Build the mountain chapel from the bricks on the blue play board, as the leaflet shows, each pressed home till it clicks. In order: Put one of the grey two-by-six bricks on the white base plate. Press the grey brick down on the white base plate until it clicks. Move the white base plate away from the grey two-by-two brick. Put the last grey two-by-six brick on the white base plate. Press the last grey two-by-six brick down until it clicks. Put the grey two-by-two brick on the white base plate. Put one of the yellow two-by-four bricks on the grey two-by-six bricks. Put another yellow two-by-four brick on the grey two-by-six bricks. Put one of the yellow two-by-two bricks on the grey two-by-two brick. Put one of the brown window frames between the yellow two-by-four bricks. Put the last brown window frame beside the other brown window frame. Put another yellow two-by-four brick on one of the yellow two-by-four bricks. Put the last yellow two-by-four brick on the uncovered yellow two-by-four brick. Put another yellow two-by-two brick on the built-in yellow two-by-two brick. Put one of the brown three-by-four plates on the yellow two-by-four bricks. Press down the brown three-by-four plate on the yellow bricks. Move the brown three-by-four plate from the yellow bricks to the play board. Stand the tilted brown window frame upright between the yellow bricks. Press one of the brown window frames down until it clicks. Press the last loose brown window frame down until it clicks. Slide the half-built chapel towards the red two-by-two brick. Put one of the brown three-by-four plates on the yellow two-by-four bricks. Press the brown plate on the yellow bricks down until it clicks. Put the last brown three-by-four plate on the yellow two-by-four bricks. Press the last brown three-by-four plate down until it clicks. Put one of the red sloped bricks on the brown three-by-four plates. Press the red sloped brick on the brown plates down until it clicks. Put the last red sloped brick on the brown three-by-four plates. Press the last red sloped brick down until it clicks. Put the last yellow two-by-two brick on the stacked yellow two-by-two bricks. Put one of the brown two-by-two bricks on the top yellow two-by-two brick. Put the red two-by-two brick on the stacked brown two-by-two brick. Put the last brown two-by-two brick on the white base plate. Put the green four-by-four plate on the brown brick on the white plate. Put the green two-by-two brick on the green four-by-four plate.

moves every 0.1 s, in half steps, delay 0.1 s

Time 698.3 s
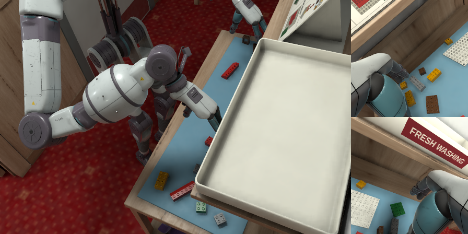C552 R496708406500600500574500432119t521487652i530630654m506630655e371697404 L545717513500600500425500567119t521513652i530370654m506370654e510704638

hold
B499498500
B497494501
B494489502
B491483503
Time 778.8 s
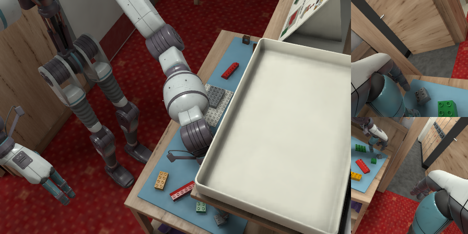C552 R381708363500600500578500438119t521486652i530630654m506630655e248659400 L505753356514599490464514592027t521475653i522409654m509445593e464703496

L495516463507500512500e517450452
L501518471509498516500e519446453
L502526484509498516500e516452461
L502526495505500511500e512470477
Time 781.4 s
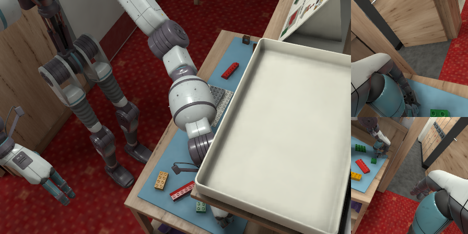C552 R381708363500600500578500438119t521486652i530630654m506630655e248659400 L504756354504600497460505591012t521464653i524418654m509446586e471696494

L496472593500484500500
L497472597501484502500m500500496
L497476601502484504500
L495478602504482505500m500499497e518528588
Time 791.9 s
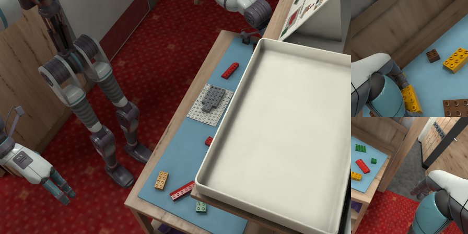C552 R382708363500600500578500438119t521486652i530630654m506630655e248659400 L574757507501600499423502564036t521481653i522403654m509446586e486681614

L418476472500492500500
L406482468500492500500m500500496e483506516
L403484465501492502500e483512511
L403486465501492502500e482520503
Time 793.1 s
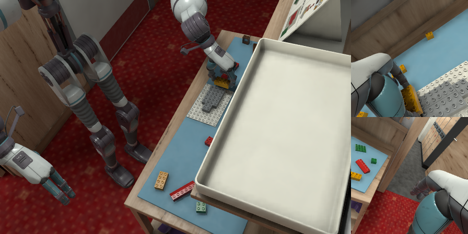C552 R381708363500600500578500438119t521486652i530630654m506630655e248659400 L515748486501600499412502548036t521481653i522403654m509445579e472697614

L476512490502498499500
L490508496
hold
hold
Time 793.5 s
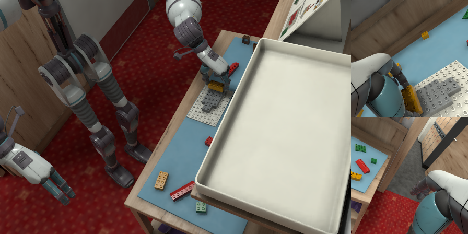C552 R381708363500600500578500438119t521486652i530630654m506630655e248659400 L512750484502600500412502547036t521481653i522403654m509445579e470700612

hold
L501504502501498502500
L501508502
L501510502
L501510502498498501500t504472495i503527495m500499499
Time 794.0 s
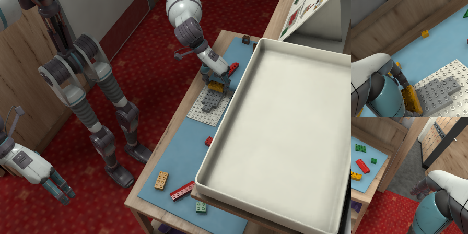C552 R381708363500600500578500438119t521486652i530630654m506630655e248659400 L512751485501600500411501547036t521481653i522403654m509445579e470700612

L500508500
L500508500
L502506499
L502506499
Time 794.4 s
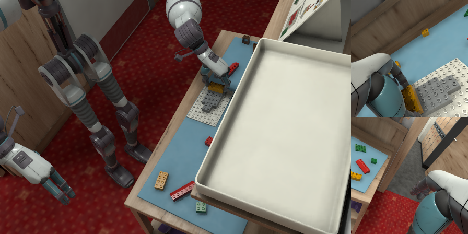C552 R381708363500600500578500438119t521486652i530630654m506630655e248659400 L512753485501600499411501546037t523481653i522403654m509444578e469701612

L500504500
hold
L500504500
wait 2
L500504500500504500500e508492503
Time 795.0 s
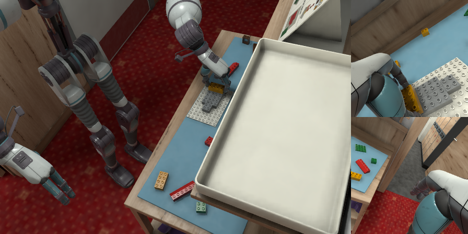C552 R381708363500600500578500438119t521486652i530630654m506630655e248659400 L512753485501600499411501546037t523481653i521403654m509444578e469701612

L498504501499506503500t501472495
L499504503499504503500
L499504503500502500500
hold
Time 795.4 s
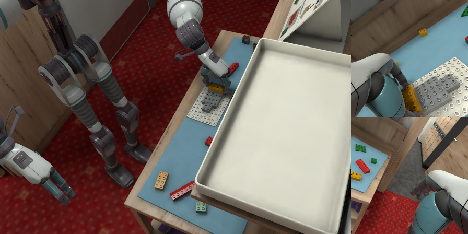C552 R381708363500600500578500438119t521486652i530630654m506630655e248659400 L512754485500600499412501548037t522480653i521403654m509444578e470699613

L500506500
L500510500
L500516500
L500520500
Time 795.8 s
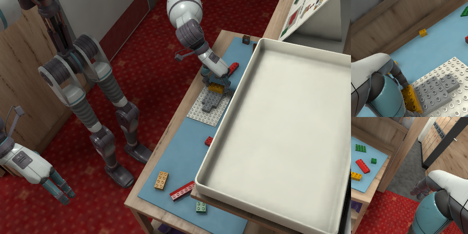C552 R381708363500600500578500438119t521486652i530630654m506630655e248659400 L512754485500600499413501548037t522480653i521403654m509444578e470699613

L501526502
L501530502
L501530502
L501530502
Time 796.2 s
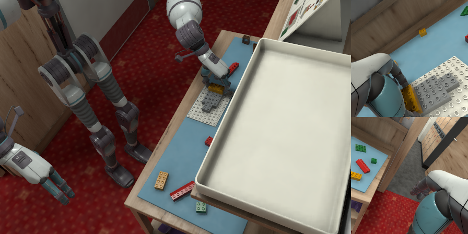C552 R381708363500600500578500438119t521486652i530630654m506630655e248659400 L512755485501600498413501549037t522481653i521403654m509444578e470700613

hold
L501520502
L501512502
L500508500
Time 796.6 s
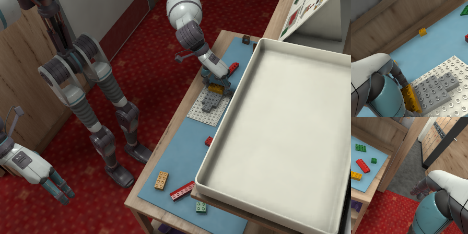C552 R381709363500600500578500438119t521486652i530630654m506630655e248659400 L512755485500600498413501549037t522481653i521403654m509444578e470700613

L500506500
hold
L500506500
hold
hold
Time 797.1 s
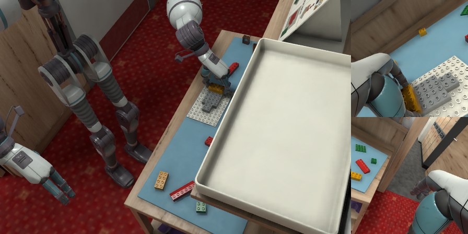C552 R381708363500600500578500438119t521486652i530630654m506630655e248659400 L512755485500600499413501548037t522481653i521403654m509444578e470700613

L501502502t501486498i502514498
L501498502t500499500i500500501
L500496500t500501500i500499500
L500494500
L498494501t500501500i500500499
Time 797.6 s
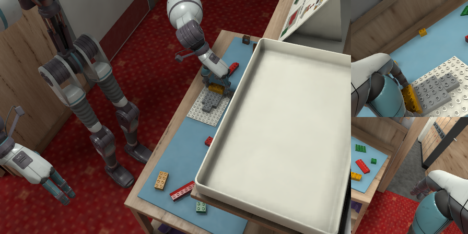C552 R381708363500600500578500438119t521486652i530630654m506630655e248659400 L512754485500600499413501549040t522483653i521401655m509444578e470700613

L501490502
L504476505500492500500t500505500i500496500m500500501
L510466509499484498500t499509500i500491501m500501506
L526468520499474498500i500492501m500501507
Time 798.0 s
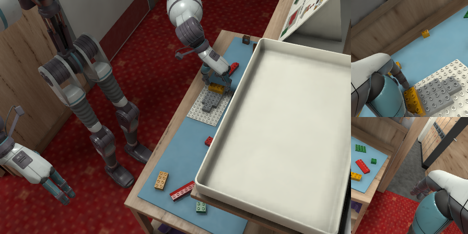C552 R381708363500600500578500438119t521486652i530630654m506630655e248659400 L513750485501600498411501545044t522486653i521399654m509444579e470699613

L539476531499468498500t499504500i500496500m500500507e500498500
L551486539498466496500m500500507
L557496543498464496500m500500506
L559506547499464498500m500501505
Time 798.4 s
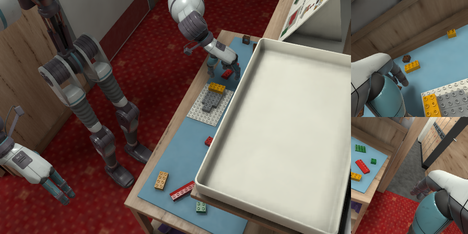C552 R381708363500600500578500438119t521486652i530630654m506630655e248659400 L522745492503600497403504523052t521492653i521393655m509445589e470699614

L561508546498464496500m500501503
L561512546498464496500e495506498
L561512546498464496500
L564508544498464496500
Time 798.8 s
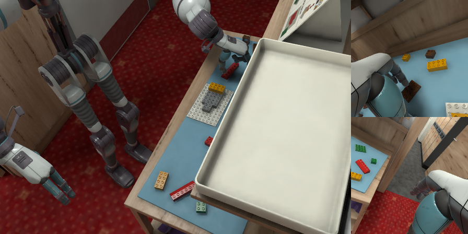C552 R381708363500600500578500438119t521486652i530630654m506630655e248659400 L535747502505600496400505496052t521492653i521393655m509446592e468700614

L563510545498464496500
L562510543496466495500
L562510543496466495500e502510484
L561508542497464497500e507510480
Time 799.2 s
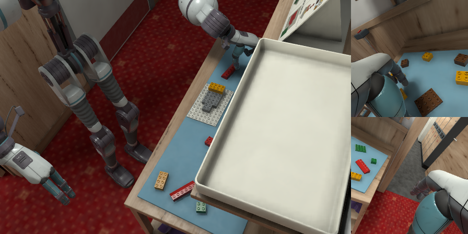C552 R381708363500600500578500438119t521486652i530630654m506630655e248659400 L550749513509599494406507467052t521492653i521393655m509446592e467703611

L563506541497464497500e506512474
L560506540497466497500e504512472
L560506540497466497500e506512469
L560508540497464497500e508512468
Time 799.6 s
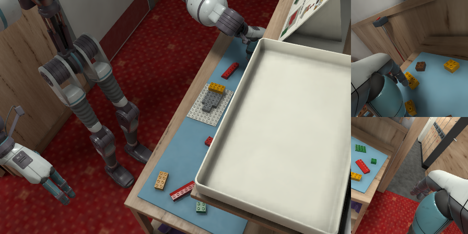C552 R381708363500600500578500438119t521486652i530630654m506630655e248659400 L562750521512599493416506446052t521492653i521393655m509446592e468705607

L558510539495464498500e510512467
L553508532495470498500e511508469
L542508528497476497500
L524504516498486496500
